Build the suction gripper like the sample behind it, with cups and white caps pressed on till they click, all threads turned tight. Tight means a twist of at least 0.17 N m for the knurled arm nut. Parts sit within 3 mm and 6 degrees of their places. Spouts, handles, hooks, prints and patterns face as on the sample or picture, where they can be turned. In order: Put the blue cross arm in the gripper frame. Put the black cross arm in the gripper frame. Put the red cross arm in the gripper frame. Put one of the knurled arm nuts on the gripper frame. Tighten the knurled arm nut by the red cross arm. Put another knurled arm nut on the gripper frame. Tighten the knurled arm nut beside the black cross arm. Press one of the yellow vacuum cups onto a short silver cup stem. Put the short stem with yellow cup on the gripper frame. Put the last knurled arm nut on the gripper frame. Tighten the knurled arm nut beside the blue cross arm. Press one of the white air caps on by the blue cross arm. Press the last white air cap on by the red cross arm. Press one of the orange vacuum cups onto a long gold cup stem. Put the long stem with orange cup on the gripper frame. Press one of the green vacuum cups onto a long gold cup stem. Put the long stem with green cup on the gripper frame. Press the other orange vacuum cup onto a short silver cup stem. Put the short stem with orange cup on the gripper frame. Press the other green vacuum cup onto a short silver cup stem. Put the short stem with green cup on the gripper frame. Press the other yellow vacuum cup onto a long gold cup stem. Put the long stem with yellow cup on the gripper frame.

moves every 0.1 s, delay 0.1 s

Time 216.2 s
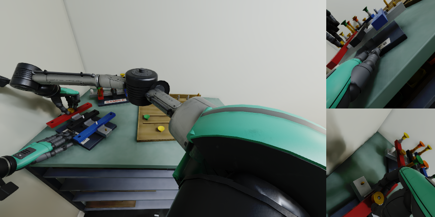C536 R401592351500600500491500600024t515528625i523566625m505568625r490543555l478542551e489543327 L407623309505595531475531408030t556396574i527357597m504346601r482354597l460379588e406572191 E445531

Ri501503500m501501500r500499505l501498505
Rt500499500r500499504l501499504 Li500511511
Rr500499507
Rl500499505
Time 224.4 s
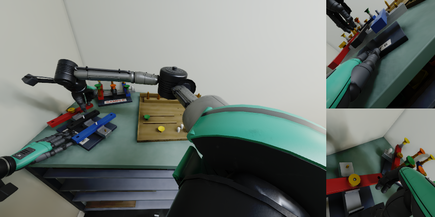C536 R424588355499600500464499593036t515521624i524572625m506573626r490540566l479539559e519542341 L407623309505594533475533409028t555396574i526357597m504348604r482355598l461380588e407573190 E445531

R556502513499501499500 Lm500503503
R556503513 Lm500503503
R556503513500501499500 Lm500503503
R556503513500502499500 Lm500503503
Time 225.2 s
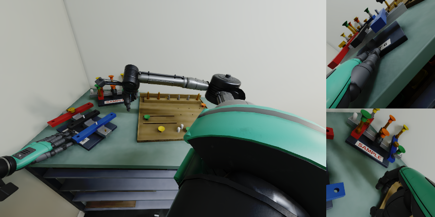C536 R471590366499600500467500595036t515521624i524572625m506573626r490540566l479539559e565543336 L407623309505594533475533409029t555396574i526357597m504347602r482355598l461379588e407573190 E445531

R555503512500502500500
R555503513e545500471
R555503513e542503467 Lm500503503
R555503513499501500500
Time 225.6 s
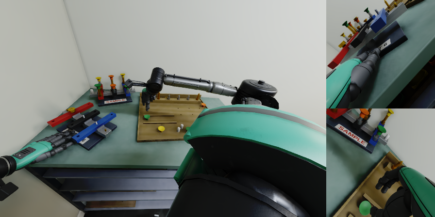C536 R494591372499600500469500595036t515521624i524572625m506573626r490540566l479539559e585543324 L407623309505594533475533409029t555396574i527356597m504347602r482355598l461379588e407573190 E445531

R555503513 Li500499499
R555504512500502499500 Li499500500m500503504
R554504512
R554504513500501500500e521501465 Li500500499m501503504
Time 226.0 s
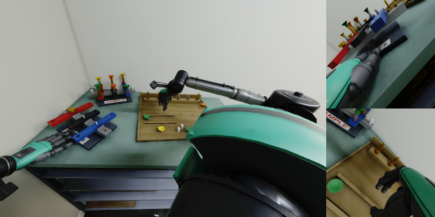C536 R517592377500600500471500596036t515521624i524572625m506573626r490540566l479539559e598542309 L407623309505594532474533409029t555396574i526356597m504347602r482355598l461379588e407573190 E445531

R555504513500501500500e518502466 Li500501500m501503503
R555504513500502500500e514502470
R555504513e512500472
R555505513500502500500e509501476 Ll500501500
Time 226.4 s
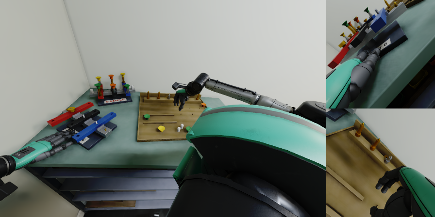C536 R541594382500600500473500596036t515521624i524572625m506573626r490540566l479539559e605543295 L407623309505595532474532409029t555396574i526357597m505347602r482355598l461379588e407572190 E445531

R555506513e507502479 Lm500502503
R554506513e505503483 Li500499500l499498497
R555506514500501500500e503504489 Ll499496495
R555506514500502500500e502505492 Li500500501
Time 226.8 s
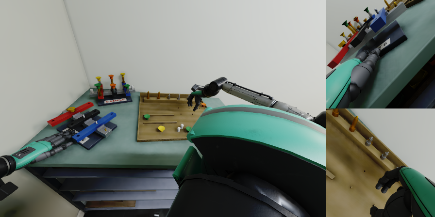C536 R564596388499600500474500597036t515521624i524572625m506573626r490540566l479539559e607544288 L407623309505595532475532409030t555396574i526355596m504346601r482355598l461380589e407572190 E445531

R555507513e501506496 Lm501502502
R554509512500501499500e500508498 Li501500500
R550510512500501499500 Li500503503
R539512510 Lm500503504
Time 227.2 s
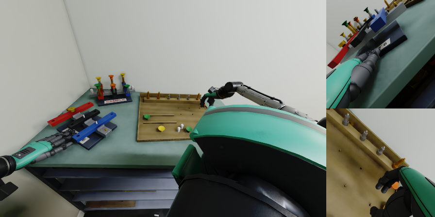C536 R586600393500600499476501597036t515521624i524572625m506573626r490540566l479539559e607547287 L407623309505595532475532409030t555396574i527356597m504346601r482355598l461380589e407572190 E445531

R526511507 Li500501500
R513507503501501500500 Li500499498
L500503499m501502502
Li501499497
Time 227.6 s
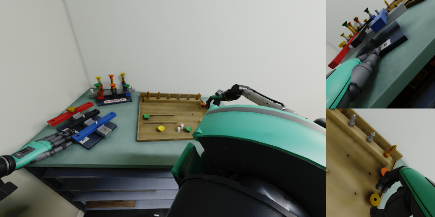C536 R594603394499600500477500597036t515521624i524572625m506573626r490540566l479539559e607548288 L407622309505594533475533409029t555396574i526357598m504347603r482355598l461380588e407572190 E445531

Li501499497
Li501499497m501502501
Li501499497
R500499499 Li500500497m500503503
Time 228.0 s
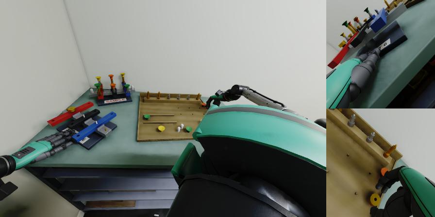C536 R594603394500600500477500597036t515521624i524572625m506573626r490540566l479539559e607548288 L407623309505594532475533409029t555396574i527357597m505346601r482355598l461379588e407572190 E445531

R501498499 Li501499496
R501498499 Li501499496m500504504
Lm500504504r500499499
Li499501502r500500499
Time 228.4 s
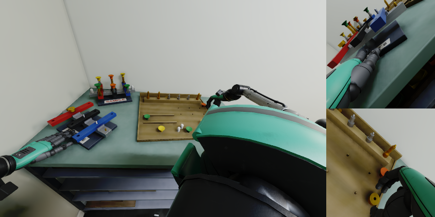C536 R594602394500600500477500597036t515521624i524572625m506573626r490540566l479539559e607548287 L407623309505595532475532409030t555396574i528355593m504346601r482355597l461379588e407572190 E445531

Li499503505m501504505
R500500500 Li499502504
R500505501 Li500501503
R500510502
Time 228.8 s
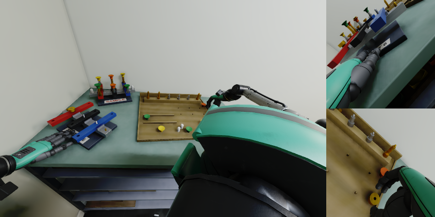C536 R594603394500600500477500597036t515521624i524572625m506573626r490540566l479539559e607548288 L407623309505595532474532409029t555396574i527356596m504346602r482355597l460379588e407572190 E445531

R500512502 Li500500501r500500501
R500511502 Li500499499
R500507500 Li500501501
R500503500 Li499503503m500504505
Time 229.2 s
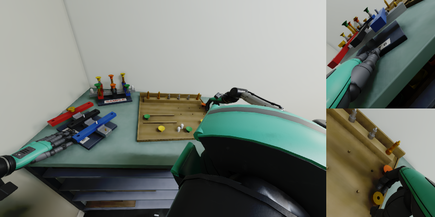C536 R594607395500600500477500597036t515521624i524572625m506573626r490540566l479539559e606550288 L407623309505595532474532409030t555396574i527356596m505346601r482355598l460379588e407572190 E445531

hold
Li500500499l500501501
Rt500502500i500498500m500497500 Li500499497m500503503l500498497
Rt500508500i500492500m500491500
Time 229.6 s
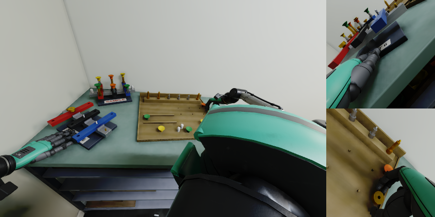C536 R594608395500600500477500597036t515521624i524572625m506572626r490540566l479539559e606550288 L407622309505594533474533409028t555396574i526358599m504347603r482355598l461381589e407572190 E445531

R500500500t500506500i500494500m500494500 Li500499497
Ri500498500m500498499r500500499 Li500499497
Rt500500501i500499500m500498500r500500501 Li501499496
Rt500503500i500495500m500495500 Lm501503503
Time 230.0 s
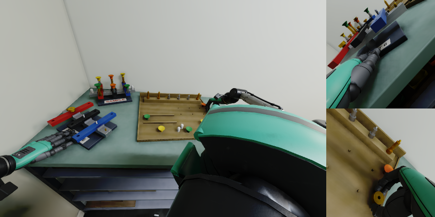C536 R594608395500600500477500597025t515527624i524567625m506567625r490540566l479539559e606550288 L407623309505594532474533409029t555396574i526356597m504347602r482355598l461379588e407572190 E445531

Rt500504500i500495500m500496500r500500501
Rt500503500i500495500m500498500 Li500500499
Rt500507498i499499499m500498499r500500499 Li499501503
Rt501512497i499497499m500496498r500500497l500500498
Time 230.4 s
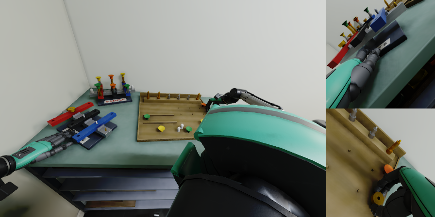C536 R594608395500600500477500597021t515527625i524564626m506564626r490540566l479539559e606550288 L407623309505595532474532409029t555396574i527356595m505346601r482355598l461379588e407572190 E445531

Rt502517495i499495498m500493497 Li500502503
Rt502515496i499493498r500500497l501500497 Li500500501
Ri499492498m500492497r500500497 Li500500501
R499499500t501514496r500500497l501500498 L500502499498500500500
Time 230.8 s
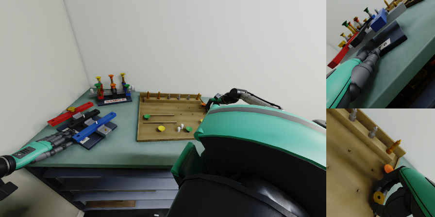C536 R594608395500600500477500597019t515530624i524565625m506563625r490540563l479539557e606550288 L407623309505595532474532409029t555396574i527356596m505346601r482355598l461379588e407572190 E445531

R496492499r500500497l500500498 L500505499497500500500i500500499
R491484497500499500500 L500509498495500501500i500501500m500504505
R476481493500498500500r500500497l500500498 L500512497493501501500i500501500r500499499
R459484488499497500500 L500515497492501501500i500502503r500499499
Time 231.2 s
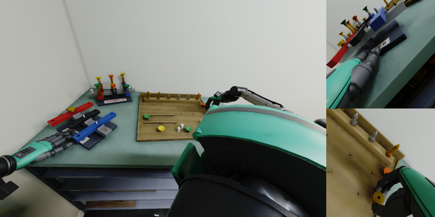C536 R589603393500600500476500597019t515529624i524564625m507563625r490540560l479539554e607547287 L407624309505595530474530408032t555396574i527354593m504343598r482353595l461379588e406572191 E445531

R448486486499497500500r500501497l500501498e502492494 L500518498491501501500
R446488485500497500500e501494497 L500520497490501501500i500505507r500502502
R446488486500497500500e500494501 L500520498490500501500i500506508m500509511r500504504
R446490486499497500500r499501499l500501499e499493505 Li500508510r500505506l500501501
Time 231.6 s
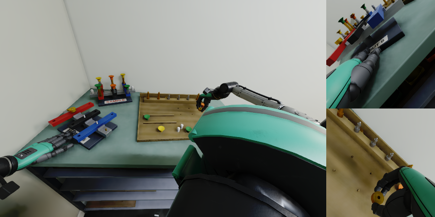C536 R568597387500600500472500596019t515529624i524564625m507563625r491541557l479540552e607544287 L406625309505596529474529408036t555396574i527350589m504339592r482349590l461379588e406572192 E445531

R445489486499497500500e498494508 L501518499490501501500i500509511m500513516r500507509l499498497
R445490486499497500500e497496511 Li500510512m500515518r500509511
R445490486499496500500r500501499l500501499e496497515 Li500512514m500516519r501510512
R446490486499496500500e494498519 Li501512514m500517519r501511512
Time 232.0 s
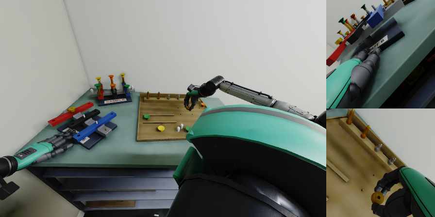C536 R545592380500600500467500595019t515529624i524564625m507563625r490542557l478541552e606542291 L406625309505595530474530408035t555396574i527351590m504341594r482351591l461379588e407573192 E445531

R446490486500497500500e492498523 Li500513515m500515518r501511512
R445491486500497500500e490499526 Li500513515m500517518r501511512
R445490486500497500500e486499530 Li500513515m500518519r501511512
R445492486499497500500e482500534 Li501512513m500518519r501511512
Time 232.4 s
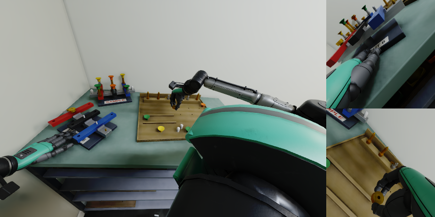C536 R523588373500600500463500593019t515529624i524564625m507563625r490542556l478542551e601541302 L406624309505595530474531408033t555396574i527353593m504343597r482353594l460379588e406573192 E445531

R445491486499497500500e479500536 Li501513514m501519519
R445491486500496500500e476501537 Li501514514m501520519r501509510
R446492486500496500500 Lr501510510
R445492487500497500500 Li500514514m500521519r501510510
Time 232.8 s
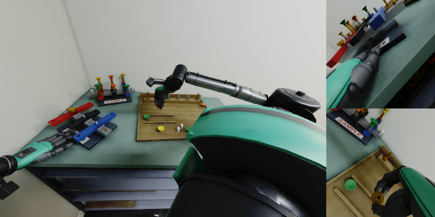C536 R500585367500600500459500591019t515529624i524564625m507563625r490542556l478542551e591542317 L406624310505595531474531408031t555396574i527355595m505344599r482355596l460379588e406573192 E445531

R445494486499497500500 Li500514514m500522519r501510510
R444493486500497500500 Lm500522519r501510510
R445494486500497500500 L500524495i500514513m500522519
R445494486500497500500 Li500514513m500522519r501510510l500501501
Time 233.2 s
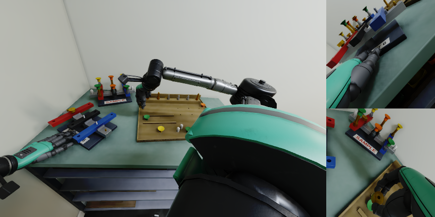C536 R478581360500600500455500589019t515529624i524564625m507563625r490542556l478542551e574542332 L406624310505595531474531409030t555396574i527356596m504346600r482355597l460379588e406573192 E445531

R445495486500497500500 Ll500498497
R444495486500497500500 Li500514513m500522519
R444496486500497500500 Lm500523519r501509509
R444497486500497500500 Lm500523520
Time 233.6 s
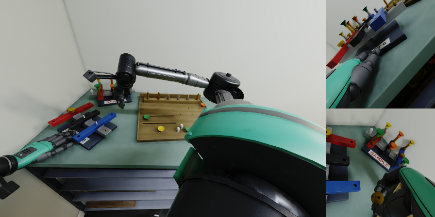C536 R455579353500600500451500587019t515529624i524564625m507563625r490542556l478542551e551542341 L406624310505595531474531409030t555396574i527356596m504346601r482356598l461380588e406573192 E445531

R444499486500496500500e445498507
R444501486500496500500e446496503 Li500514513
R445504486501497500500 Lr501508509
R447508486500497501500
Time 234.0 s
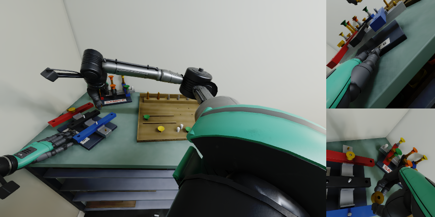C536 R433579346501600500447501585019t515529624i524564625m507563625r490542556l478542551e529541343 L406623310505595531474531409030t555396574i527356596m504346601r482356598l461379588e406573192 E445531

R458512490500498501500 Lm501524520
R473517495500498501500 Lm501524521r501507508
R487514499 Li500515514
Rt502514496r500501500 Lr501507507
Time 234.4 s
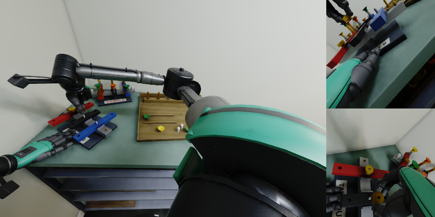C536 R421584342500600500445500583019t515529624i524564625m507563625r490542556l478542551e518544341 L406623310505595531474531409030t555396574i527356597m504346601r482355598l461379588e406573192 E445531

R498501502500500500500 Lr501509509
Lr501507507
R498502503
R498504504 Li500513512
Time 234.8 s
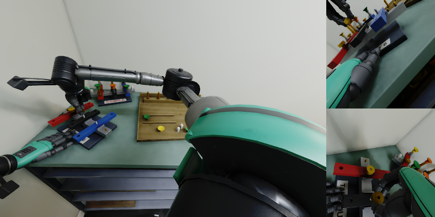C536 R420584342500600500445500583019t515529624i524564626m507563625r490543556l478542551e518544341 L406623310504595532474532409028t555396574i527358598m504347603r482357600l461379588e406573192 E445531

R497506505 Lr501506505
R497507505 Lm500523518r501506505
R497507504 Lr501506504
R498506505 Li500512511r501505503
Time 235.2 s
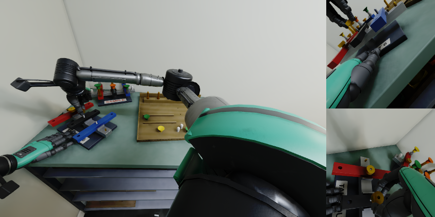C536 R420586343500600500445500583019t515529624i524564626m507563625r490543556l478542551e518544341 L406623310504595532474532409028t555396574i527357598m504347602r482357600l461379588e406572191 E445531

R498506505 Lr501504502l500501501
R498507504 Lr501504502l499498497
R497507502 Lr501503502
R498507502 Lm501524520r501502501
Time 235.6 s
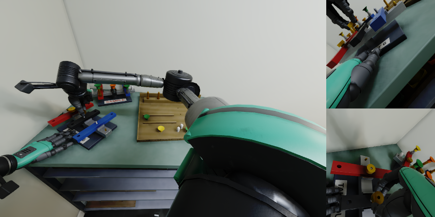C536 R420588344500600500445500583019t515529624i524564626m507563625r490543556l478542551e518545341 L406623310505595531474531409030t555396574i527356596m504346600r482356597l461380589e406573192 E445531

R498508502 Lm501524521r501504504
R498508502 Lm501525521r501500501
R498508501 Li500514513r501504505
R498506501 Lr500501502
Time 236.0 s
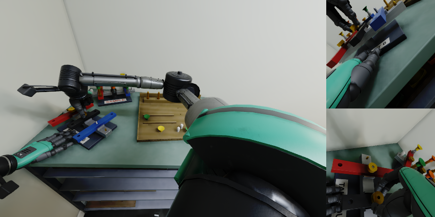C536 R420590344500600500445500583019t515529624i524564626m507563625r490543556l478542551e518546341 L406624310505595531474531408030t555396574i527356596m505345600r483355596l460379588e406573192 E445531

Li500515514m500526522r500502503
Lm500527522r500502504
Lm500527523r500503505
Li500515514r501505506
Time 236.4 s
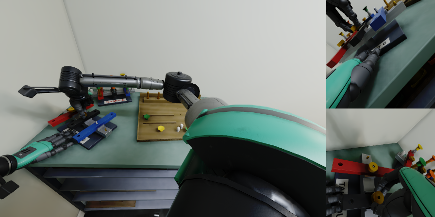C536 R420591344499600500445500583019t515529624i524564626m507563625r490543556l478542551e518546341 L406623310505595531474531408030t555396574i527356596m504345600r483355597l460379588e406573192 E445531

Rt501507499i499496499m500497499 Lm500528523
Rt500499500i500499500m500499500 Li500515514r500505505
Ri500501500m500501500 Li500515514
Rt500498500i500502500m500502500
Rt500498500i500502500m500502500 Lm501528523
R498502502t500497500i500503500m500503500 Li500515514l500501501
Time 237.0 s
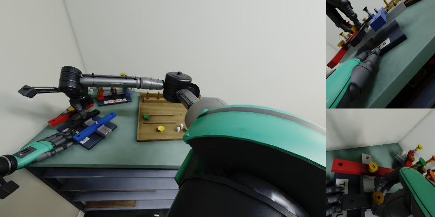C536 R420591344500600500445500583023t515527624i524566626m507565625r490543556l478542551e518546341 L406623310505595531474531409030t555396574i527356597m504346601r482356598l460379588e406573192 E445531

Ri500503500m500504500 Lm501529523l500498497
hold
Rr500498503l501498502
R497502503r500497504l500499502
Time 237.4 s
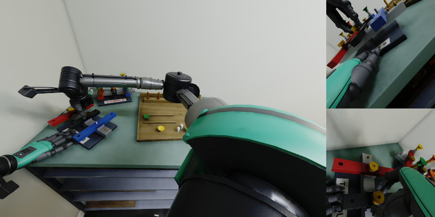C536 R420591344500600500445500583030t515525624i524570626m507569626r490543557l478542551e518546341 L406623310505595531474531409029t555396574i527357597m504346601r482356598l461380588e406573192 E445531

R496503504r500498506l501498506 Lm500528522
Rl500499505
Rr500500503l500499503
Rr500500502l500500502 Lr500503504
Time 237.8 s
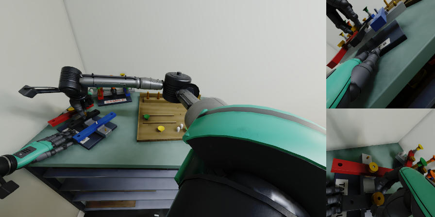C536 R420591345500600500445500583030t515525624i524570626m507570626r490540562l478540557e518547341 L406623310505595531474531409029t555396574i527357597m504346602r482356598l461379588e406573192 E445531

Rr500500502l500500502
R491501502r500500502e492496498 Lm501528521
R479500501500500499500r500500502 Lr500503503
R480499494 Lm501527521
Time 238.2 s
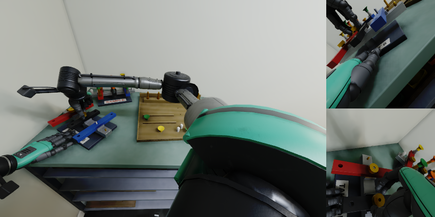C536 R416591345500600500445500583033t514522625i524570626m507570626r490540565l478540559e514546340 L406623310505595531474531409029t555396574i527357597m504347602r482356599l461379588e406573192 E445531

R494501484
R515502490
R534502510l501499501
R530502526 Lr500503503
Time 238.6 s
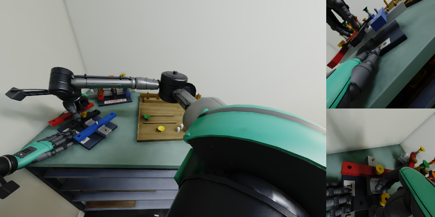C536 R421590342500600501445499583034t515524625i524571626m507575627r490540565l478539559e519546341 L407623310505595531474531409029t555396574i527357597m505346601r483356598l461379588e407573192 E445531

R508504529m499493498 Li500514513m500527522r500503502
R481503517i498495499m499498499e485497497
R463502495
R469501479i500499500 Lr501502502
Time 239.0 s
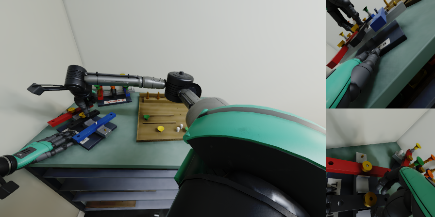C536 R418591348501600500445501583035t507519624i523569625m506569625r490540566l479539560e516546340 L406623310505595531474531409029t555396574i526357597m504346601r482356597l461379588e406573192 E445531

R487501472 Lr501501502l500501501
R512503486t505507499 Ll499498497
R534503510t501502500
R530502527m500499500 Lm501528523r500503504
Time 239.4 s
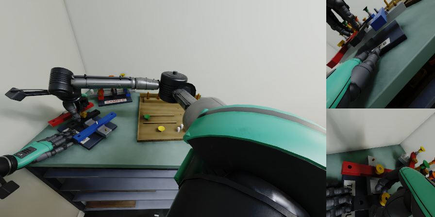C536 R421590342500600501444499583033t516525624i525571626m507575626r490540566l479539560e519546341 L407624310505595531474531409030t555396574i527356597m505346601r483355597l461380589e407573192 E445531

R509503530t499499500m500493499 Lm501529523
R482502516i498495499m500499500e485497497 Li500515513
R464503495i499499499e468497493
R469502480e469498492 Lr500502502
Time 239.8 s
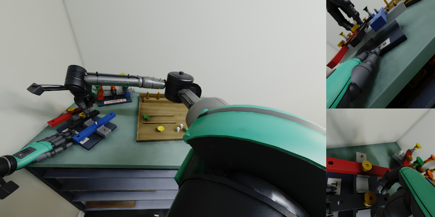C536 R418591347501600500445501583035t508519624i523569625m506569625r490540566l479539560e516545340 L406623310505595531475531408029t555396574i526357597m504346601r482355598l460379588e406573191 E445531

R487502472t508506500i500501500 Ll500498497
R512501486t506507500
R534503510t502502500 Li500515513m501529522
R530502527t499500500
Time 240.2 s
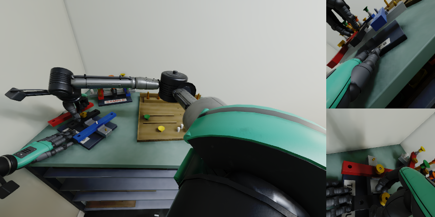C536 R421590342500600501444499583033t516525624i524571626m507575627r490540566l479539560e519546341 L407623310505595531474531409029t555396574i527357597m505346601r483355598l461379588e407573192 E445531

R509504530t499499500i500498500m499493498 Li500515514
R482503516i499495499m500498500 Li500514513
R463502495e467498492
R469502479i500499500e469497492
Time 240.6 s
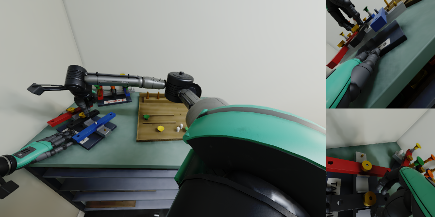C536 R418591347501600500445501583035t508519624i523569625m506569625r490540566l479539560e516546340 L406623310505595531475531408029t555396574i526357597m504347602r482356598l461379588e406573191 E445531

R487502472i500501500
R513503486t505507500
R533501510t501502500
R530502527 Lm501528522r500502502
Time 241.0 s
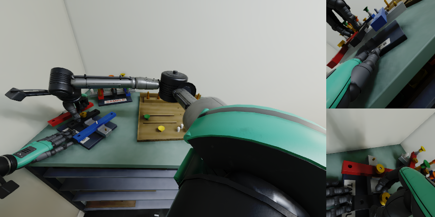C536 R421590342500600501444499583033t516525625i524571625m507576627r490540566l479539560e519546341 L407623310505595531474532409029t555396574i527357597m505346601r483355598l461379588e407573192 E445531

R509503530i500498500m499493498
R483503517i499495500 Li500514513
R464502495i500498500e467497492
R469502479m500501500 Lr501501501
